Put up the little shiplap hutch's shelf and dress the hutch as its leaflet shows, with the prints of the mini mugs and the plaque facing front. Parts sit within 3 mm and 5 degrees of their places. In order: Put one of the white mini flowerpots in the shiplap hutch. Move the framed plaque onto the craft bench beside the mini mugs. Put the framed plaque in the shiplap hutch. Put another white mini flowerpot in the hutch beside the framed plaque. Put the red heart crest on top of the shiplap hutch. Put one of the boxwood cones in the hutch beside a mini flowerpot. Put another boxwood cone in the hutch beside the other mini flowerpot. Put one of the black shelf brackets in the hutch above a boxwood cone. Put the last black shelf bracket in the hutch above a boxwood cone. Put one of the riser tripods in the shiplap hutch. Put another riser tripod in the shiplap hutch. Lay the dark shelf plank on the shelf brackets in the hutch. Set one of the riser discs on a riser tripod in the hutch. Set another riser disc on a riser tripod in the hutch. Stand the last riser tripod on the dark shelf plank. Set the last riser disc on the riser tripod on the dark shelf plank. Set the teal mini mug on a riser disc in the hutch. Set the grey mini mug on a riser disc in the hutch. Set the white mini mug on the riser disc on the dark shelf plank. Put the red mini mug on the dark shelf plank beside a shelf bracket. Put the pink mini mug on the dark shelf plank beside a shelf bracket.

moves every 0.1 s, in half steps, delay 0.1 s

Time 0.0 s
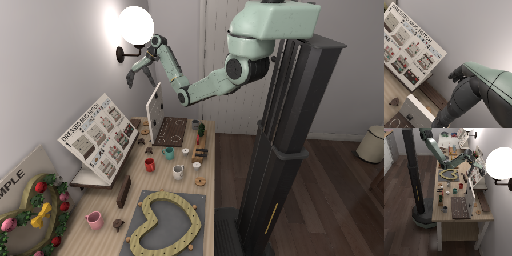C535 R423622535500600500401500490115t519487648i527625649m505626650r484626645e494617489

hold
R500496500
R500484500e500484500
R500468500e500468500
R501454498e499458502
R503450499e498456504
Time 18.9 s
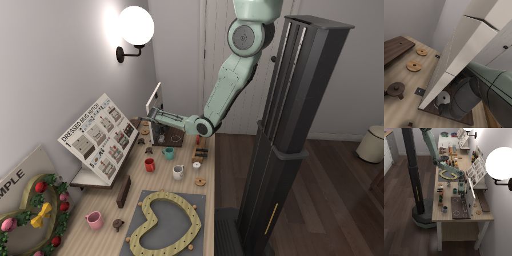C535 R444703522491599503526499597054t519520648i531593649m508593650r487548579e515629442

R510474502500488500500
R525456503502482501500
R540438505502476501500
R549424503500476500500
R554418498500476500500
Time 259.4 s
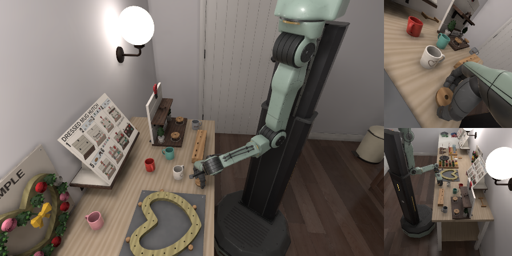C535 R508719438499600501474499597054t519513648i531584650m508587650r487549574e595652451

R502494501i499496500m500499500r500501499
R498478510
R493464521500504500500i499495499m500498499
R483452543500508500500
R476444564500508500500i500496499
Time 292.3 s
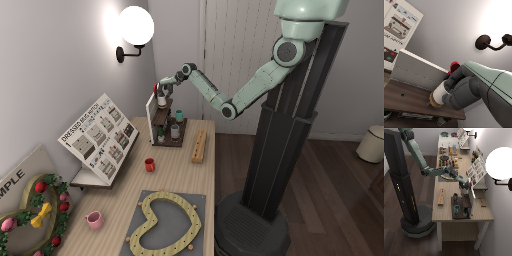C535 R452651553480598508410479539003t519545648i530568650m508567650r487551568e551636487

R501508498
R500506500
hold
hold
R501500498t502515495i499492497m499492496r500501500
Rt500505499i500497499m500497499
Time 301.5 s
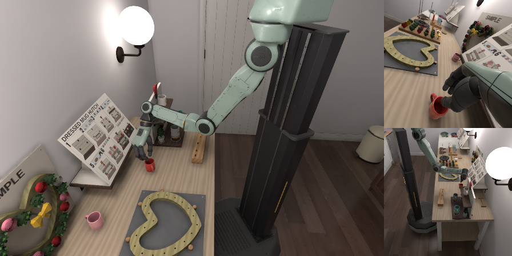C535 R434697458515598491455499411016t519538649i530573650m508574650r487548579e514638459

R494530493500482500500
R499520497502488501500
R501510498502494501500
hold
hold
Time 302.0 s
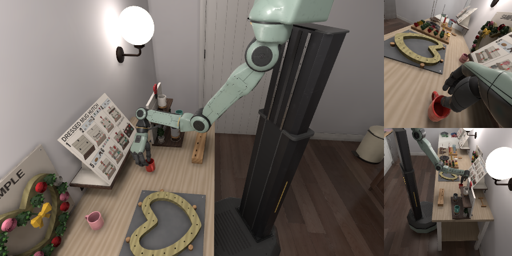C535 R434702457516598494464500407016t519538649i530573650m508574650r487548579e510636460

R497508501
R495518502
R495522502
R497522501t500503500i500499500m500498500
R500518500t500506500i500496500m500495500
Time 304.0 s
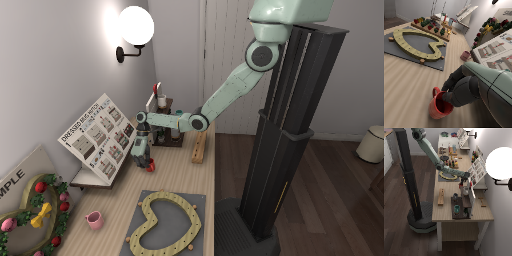C535 R433708457516598494464500407000t520549649i531565650m509565650r487548573e508635460

R500486500r500501497
R500490500
Rr500501498
R500498500
hold
R500498500500502500500r500502499
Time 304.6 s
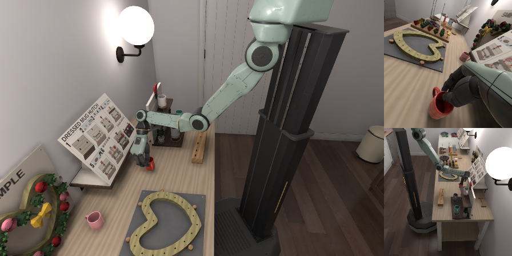C535 R433705457516599494464500407000t520549649i531565650m509565650r487550569e509635460

R502496501500506500500
R504492506500510500500
R508486512501516498500
R510480518503524499500
R515474524503530499500
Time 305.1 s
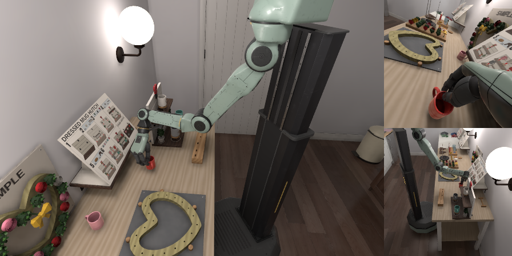C535 R434704459516598493457500410000t520549649i531565650m509565650r487552568e512637460

R520472529502532496500
R520472533502534496500
R520470538503534497500
R524470539503534497500
R528472541503534499500
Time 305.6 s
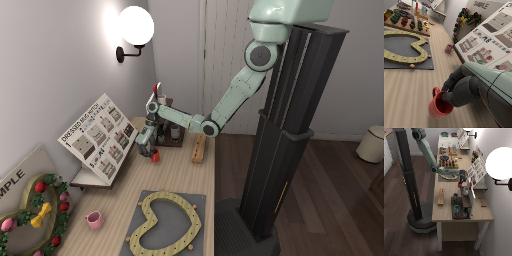C535 R439695468515598490428504430000t520549649i531565650m509565650r487552568e526644459

R529470542503534499500
R528470541503534497500
R528470541503534497500
R530470540503534497500
R530468540503534497500
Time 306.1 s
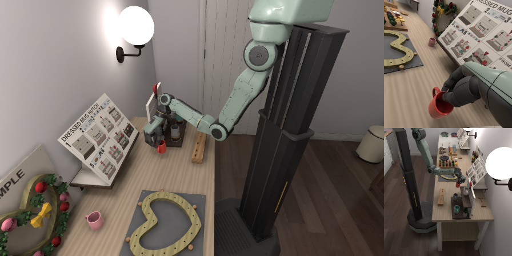C535 R446688479512598488411506455000t520549649i531565650m509565650r487552568e534647457

R531470538503534497500
R530470540505534498500
R528470539503534497500
R528470541503534497500
R528474541503534497500
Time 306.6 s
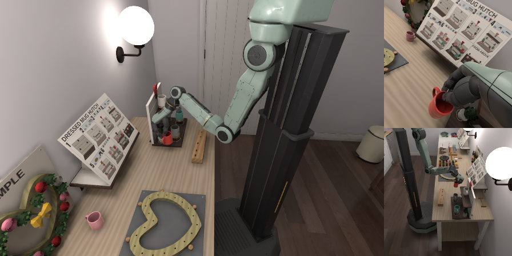C535 R456678491509599487401508491000t520549649i531565650m509565650r487552568e543649455

R523474541503534497500
R522474543503534497500
R521478545503534497500
R521480547503534497500
R517480549503534497500
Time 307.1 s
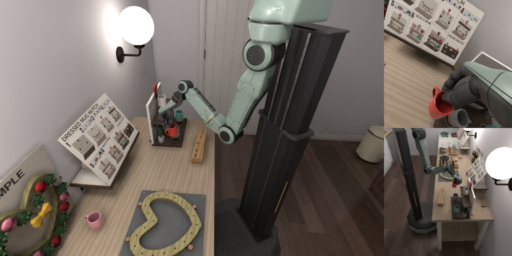C535 R462672502507599487403510522000t520549649i531565650m509565650r487552568e545650455

R514482550503534497500
R514484550503534499500
R514484552503534499500
R513484554503536497500
R512486556502536496500
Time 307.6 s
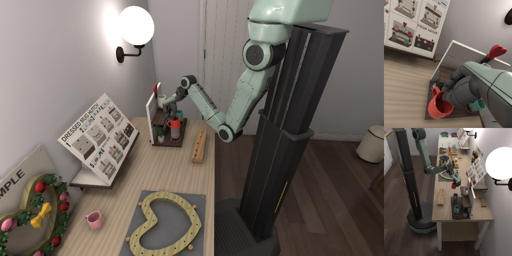C535 R466667516503599487416510553000t520549649i531565650m509565650r487552568e544649457

R510486555502534496500
R510486555503534497500
R510486555503534497500
R508486554502534496500
R507486553501534498500m499488494
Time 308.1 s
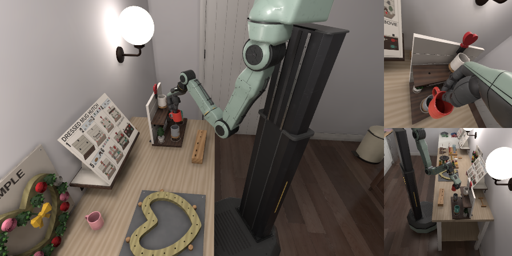C535 R469664532501599487439511578000t520549649i531565650m509565650r487552568e540647463

R506486555503534499500
R504488554503534497500
R503488552503534497500
R501486551503534499500
R500488553503534499500
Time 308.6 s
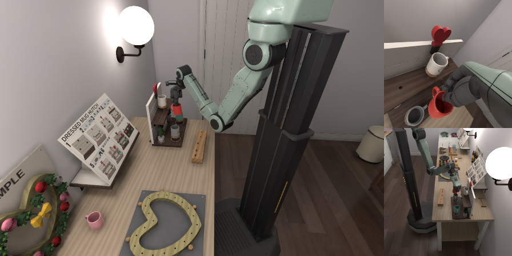C535 R470660549498599488472511595000t520549649i531565650m509565650r487552568e532642473

R498488552503534499500
R497488551504536500500
R494490548504536500500
R492490547504534500500
R490490546504534500500
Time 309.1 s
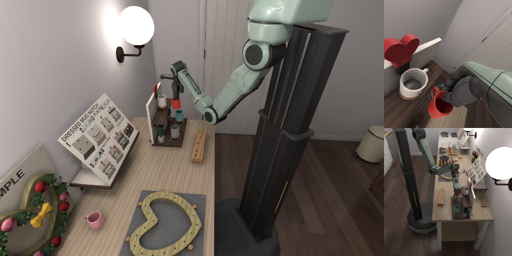C535 R470657562495600491502509600000t520549649i531565650m509565650r487552568e526637479

R488492545505534502500
R485494542505534502500
R486496535506530501500
R491496520504518500500
hold
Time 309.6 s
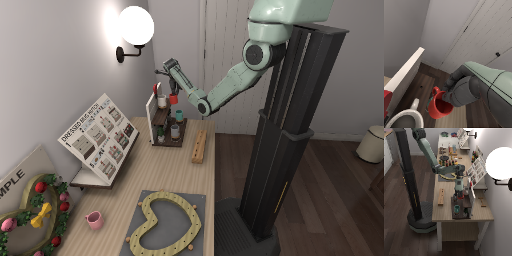C535 R466656575492600497534505594000t520549649i531565650m509565650r487552568e518629487

hold
hold
R492500514501514503500
R481500527503530503500
R478500529505534502500
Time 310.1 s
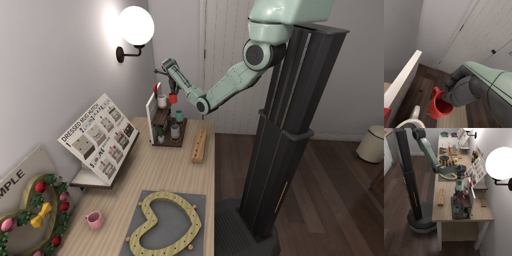C535 R465656577492600499541504591000t520549649i531565650m509565650r487552568e516627488

R478502525505534502500
R478502521505534502500
R479502517505534504500
R480504511505534504500
R481504509505532504500
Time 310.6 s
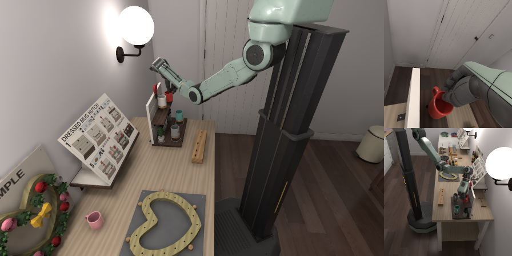C535 R459657584490599507568502573000t520549649i531565650m509565650r487552568e506616495

R484504506505524504500
R490504502503518503500
R498506499502512501500
R500506500500506500500
hold
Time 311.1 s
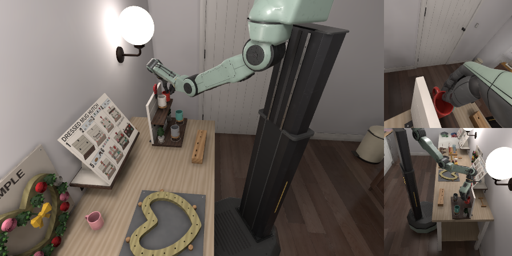C535 R455659586489599513583502556000t520549649i531565650m509565650r487552568e500607498

R500500500
hold
hold
R499504497
R497510497499498502500
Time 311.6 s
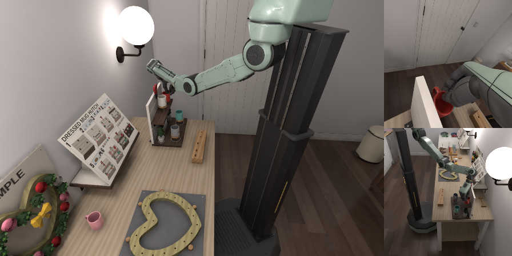C535 R455659586489599512583502556000t520549649i531565650m509565650r487552568e500606498

R496512498t502519493
R500508500
hold
hold
R500502500t501510497i499495498m499494497
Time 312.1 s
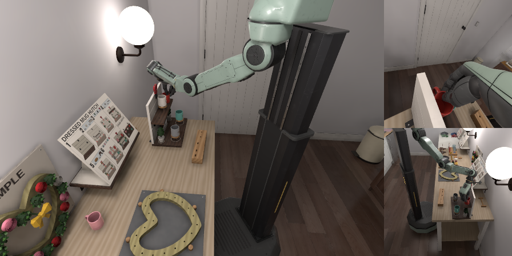C535 R455662585488599512583503556000t520549649i531565650m509565650r487552568e500607498

Rt500501500i500499500m500500501
Rt500499500i500501500m500501500
Rm500501500
Rt500500499i500501499m500501499
Rt500499500i500502500m500502500
Rt500495500i500506500m500506500r500500501
